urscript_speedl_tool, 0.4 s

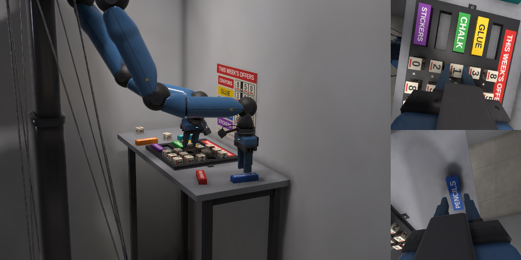R 183 610 1829, 0 100 0, 33 0 -94, 39. L -23 607 2129, -19 90 39, 90 0 43, 29. Base. Camera 663, 0 25 97, 100 -1 0

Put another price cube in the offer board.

speedl(in_tool([0.001, -0.002, 0.015, 0.00, 0.00, 0.00]), a=5) # right
rq_move(149) # right
speedl(in_tool([-0.008, 0.001, 0.010, 0.00, 0.02, 0.01]), a=5) # left
rq_move(190) # left
set_base([0.000, 0.000, 0.000])
